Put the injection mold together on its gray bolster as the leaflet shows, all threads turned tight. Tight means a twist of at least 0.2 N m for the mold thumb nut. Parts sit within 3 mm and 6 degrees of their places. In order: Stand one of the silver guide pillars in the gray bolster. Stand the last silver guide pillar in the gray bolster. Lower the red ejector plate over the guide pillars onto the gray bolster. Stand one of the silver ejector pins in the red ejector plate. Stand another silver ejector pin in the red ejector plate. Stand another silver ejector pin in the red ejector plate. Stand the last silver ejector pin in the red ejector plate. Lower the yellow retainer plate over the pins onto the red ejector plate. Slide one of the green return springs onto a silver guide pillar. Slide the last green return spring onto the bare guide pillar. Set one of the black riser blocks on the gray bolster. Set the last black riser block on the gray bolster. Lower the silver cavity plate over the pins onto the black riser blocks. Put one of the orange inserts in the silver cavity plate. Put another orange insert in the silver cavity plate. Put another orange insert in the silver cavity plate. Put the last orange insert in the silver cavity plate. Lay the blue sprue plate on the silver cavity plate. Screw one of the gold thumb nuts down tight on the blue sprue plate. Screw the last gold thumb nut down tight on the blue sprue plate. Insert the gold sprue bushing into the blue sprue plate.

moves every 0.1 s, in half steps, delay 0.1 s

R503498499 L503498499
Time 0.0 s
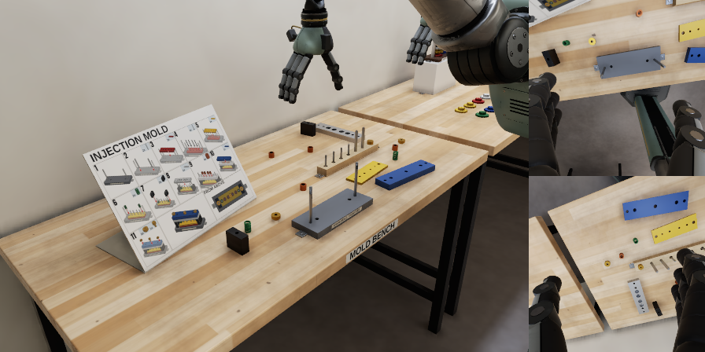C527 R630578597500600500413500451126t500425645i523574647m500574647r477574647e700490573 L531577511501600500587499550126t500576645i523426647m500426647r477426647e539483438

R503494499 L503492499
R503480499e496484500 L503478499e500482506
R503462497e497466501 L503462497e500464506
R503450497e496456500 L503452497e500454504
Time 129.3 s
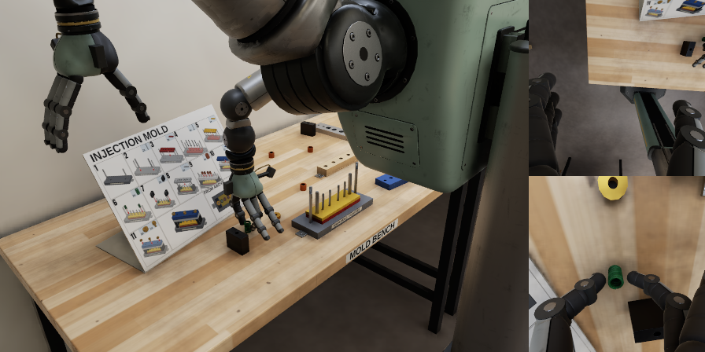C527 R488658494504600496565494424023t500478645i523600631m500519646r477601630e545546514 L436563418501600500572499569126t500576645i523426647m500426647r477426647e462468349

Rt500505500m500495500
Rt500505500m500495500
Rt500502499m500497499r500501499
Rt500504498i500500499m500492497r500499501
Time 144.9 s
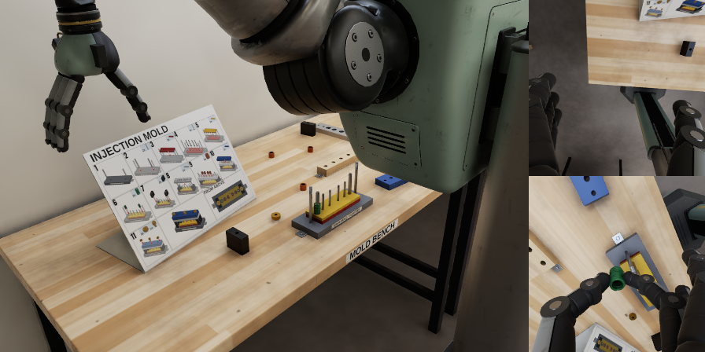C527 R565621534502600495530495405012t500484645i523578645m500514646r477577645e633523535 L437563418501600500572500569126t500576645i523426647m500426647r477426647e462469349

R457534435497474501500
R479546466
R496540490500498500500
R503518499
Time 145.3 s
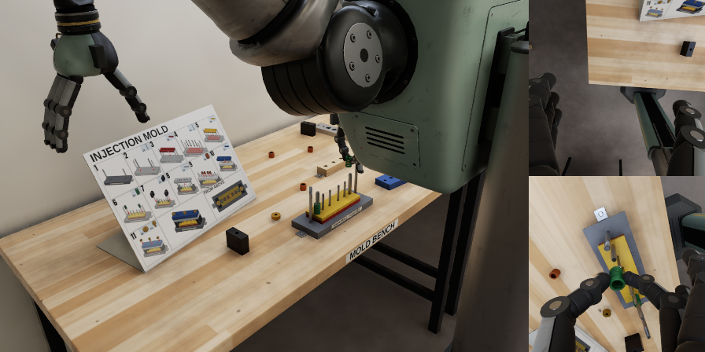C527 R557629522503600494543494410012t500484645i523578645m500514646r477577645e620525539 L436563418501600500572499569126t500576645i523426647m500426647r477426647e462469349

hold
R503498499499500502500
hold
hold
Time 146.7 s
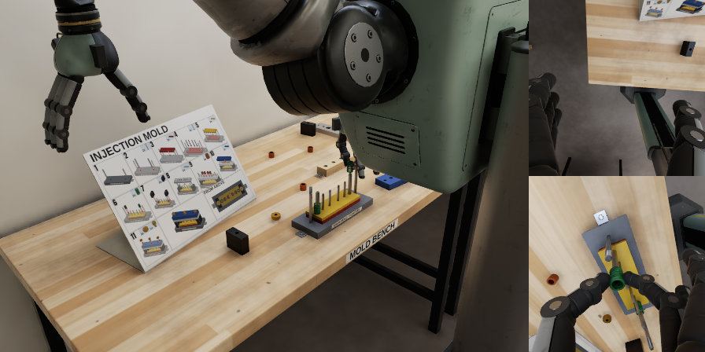C527 R558632524502600494544494410012t500484645i523578645m500514646r477577645e621527539 L436563418501600500572499569126t500576645i523426647m500426647r477426647e462469349

R501508498
R501508498
R501504498
hold
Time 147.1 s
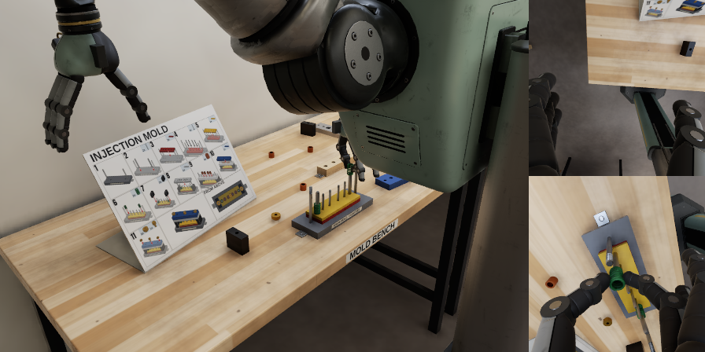C527 R558634524502600494544494410012t500484645i523578645m500514646r477577645e620527539 L436563418501600500572499569126t500576645i523426647m500426647r477426647e462469349

hold
hold
hold
R505508498
R505518498
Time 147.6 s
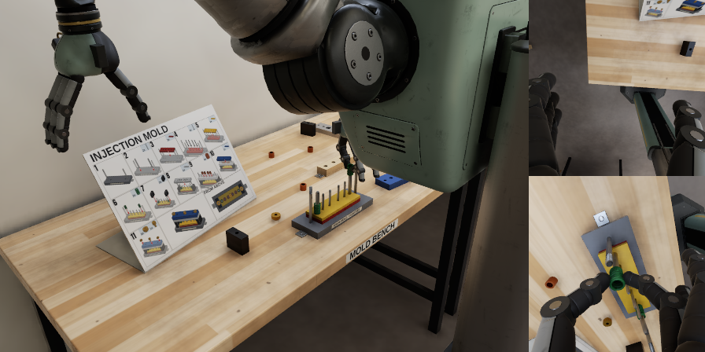C527 R558634524502600494544494410012t500484645i523578645m500514646r477577645e620528539 L437563418501600500572499569126t500576645i523426647m500426647r477426647e462469349

R505520498
R501520498
R501528498
R501536498
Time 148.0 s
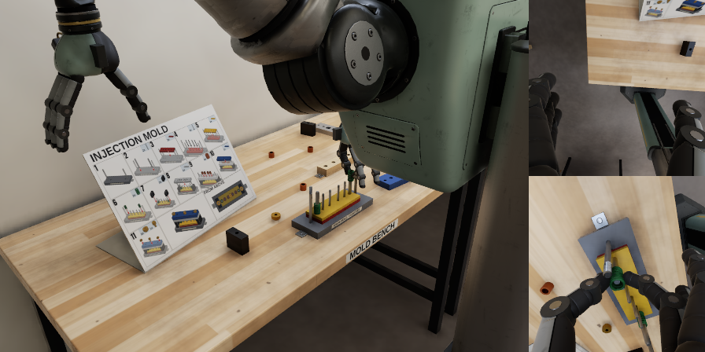C527 R559639524502600494544494410012t500484645i523578645m500514646r477577645e620530539 L437563418501600500572499569126t500576645i523426647m500426647r477426647e462469349

R501538498
R500536500
R500526500
R501516498
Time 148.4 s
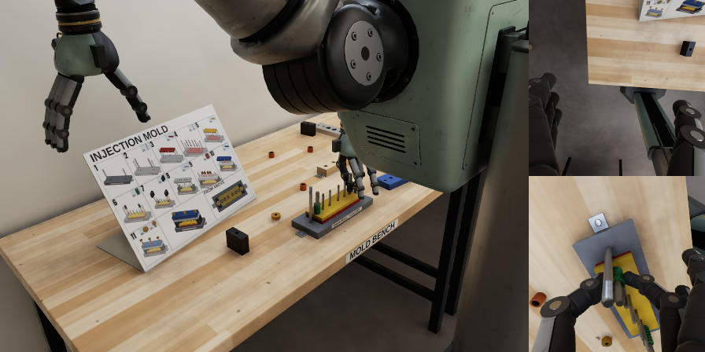C527 R559648524502600494544494410012t500484645i523578645m500514646r477577645e617534539 L436563418501600500572499569126t500576645i523426647m500426647r477426647e462469349

hold
R501500498t500506498m500491497
Rt500502499m500497499
Rt500499500m500501500
hold
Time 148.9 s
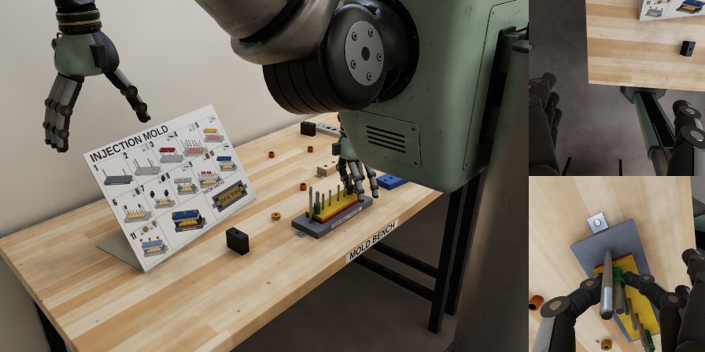C527 R559649524502600494544494410013t500484645i523578645m500514647r477577645e617535539 L437563418501600500572499569126t500576645i523426647m500426647r477426647e462469349

Rt500499500
Rt500499500m500501500
Rt500496500i500503499m500503500r500503499
Rt500494500i500510495m500506500r500510495
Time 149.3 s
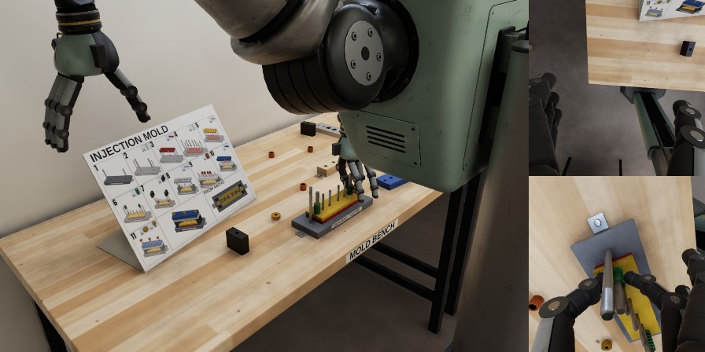C527 R559649524502600494544494410016t500482645i523578645m500516647r477577645e617535539 L436563418501600500572499569126t500576645i523426647m500426647r477426647e462469349

Rt500495500i500514492m500504500r500514493
Rt500497500i500514492r500514492
Rt500499500i500513491r500513492
Ri500510492r500511492
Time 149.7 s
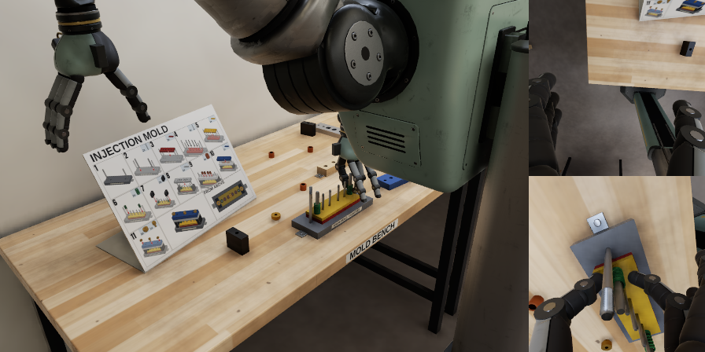C527 R559649524502600494544494410025t500477645i523591638m500520647r477591638e617535539 L436563418501600500572499569126t500576645i523426647m500426647r477426647e462469349

Ri500505496r500508494
hold
Rr500502498
R501494498i500504496
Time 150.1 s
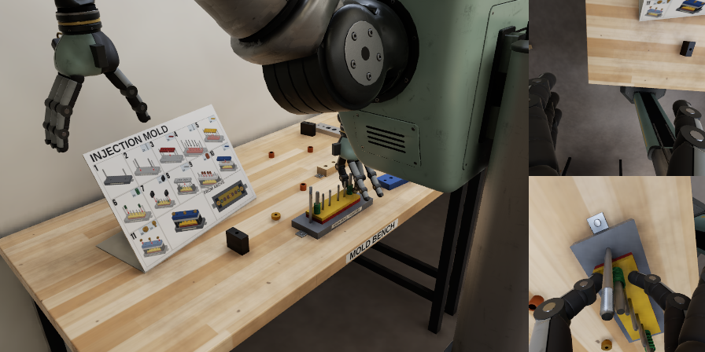C527 R559649524502600494544494410026t500477645i523599633m500521647r477601631e617535539 L436563418501600500572499569126t500576645i523426647m500426647r477426647e462469349

R503474499r500502498
R499448497r500503497e508470501
R487424488500498500500i500503498e499462502
R474414479500496500500e484460502 Le498502506
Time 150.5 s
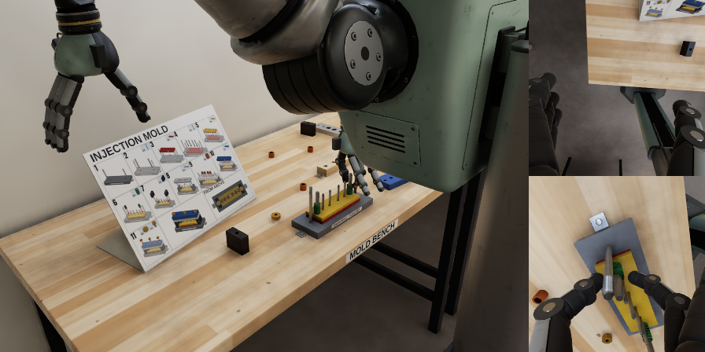C527 R558643524502600494544494410026t500477645i523599632m500521647r477600631e618532539 L437563418501600500572499569126t500576645i523426647m500426647r477426647e462469349

R451424465500494500500i500503497
R431440453503492499500t500499500m500502500
R417460445503490499500t500495500m500506500
R412476441500488500500t500492500m500509500
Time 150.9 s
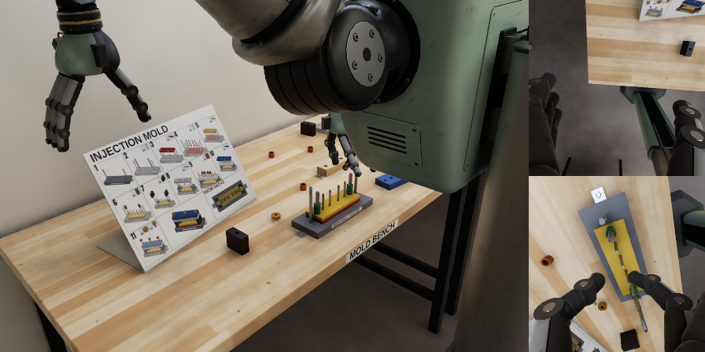C527 R548627517502600495548495412026t500477645i523602629m500521647r477600631e609525540 L437563418501600500572500569126t500576645i523426647m500426647r477426647e462469349

R413488439500488500500t500489500m500511500e392492489
R414494440502490501500t500488500m500511500e388494478
R414496440501490503500t500488500m500511500e395496473
R414498440499488502500t500488500m500511500
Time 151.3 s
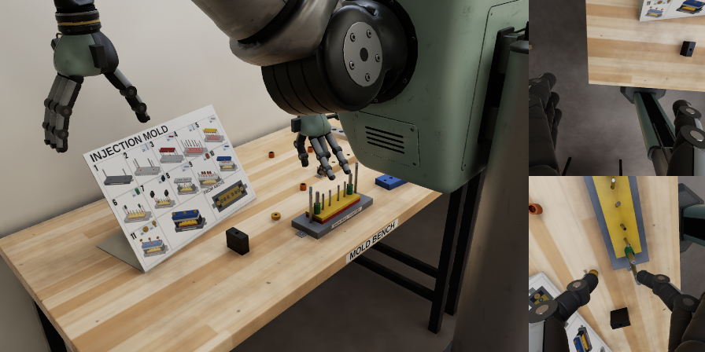C527 R528624505503600496555496416047t500467645i523603629m500532647r477600631e585522537 L436563418501600500572500569126t500576645i523426647m500426647r477426647e462469349

R414500440501488503500e399492457
R413502439502490501500e398482448
R414504441502490501500e405492442
R414512441501488503500e411510438
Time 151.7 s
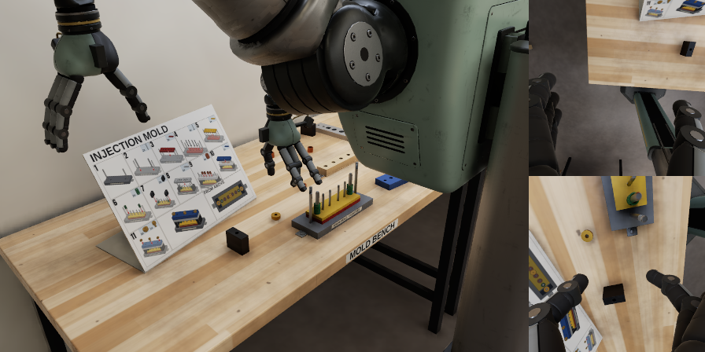C527 R508624492502600497562496421068t500457645i523603629m500542647r477600631e562520528 L436563418501600500572500569126t500576645i523426647m500426647r477426647e462469349

R416524442501488503500
R424540448501490503500
R439562458499492502500
R454576469499494502500
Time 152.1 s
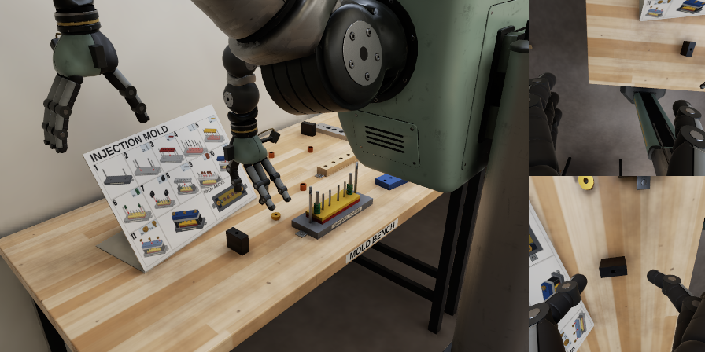C527 R488630479502600498568497427069t500456645i523603629m500543647r477600631e544525514 L436563418501600500572499569126t500576645i523426647m500426647r477426647e462469349

R477572482
R495554496
R504530501
hold
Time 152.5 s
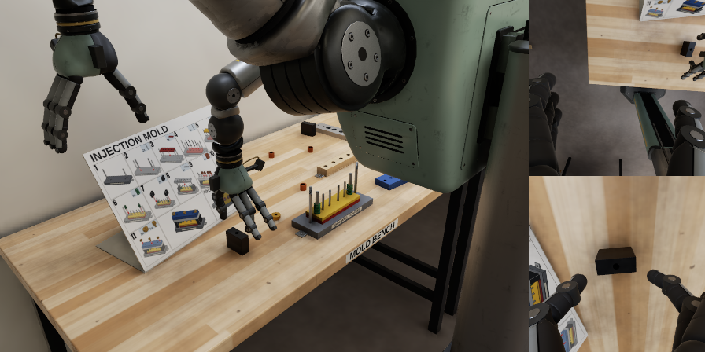C527 R481645475502600498570497429069t500456645i523603629m500543647r477600631e537535506 L436563418501600500572499569126t500576645i523426647m500426647r477426647e462469349

hold
R503498499
hold
R504504500
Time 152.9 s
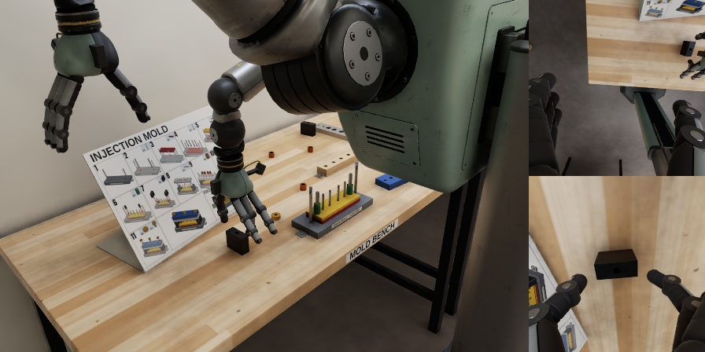C527 R482646475501600498570498429069t500456645i523603629m500543647r477600631e537536506 L436563418501600500572499569126t500576645i523426647m500426647r477426647e462469349

R506512500502498501500
R506520500
R504526500500500500500
R503524499
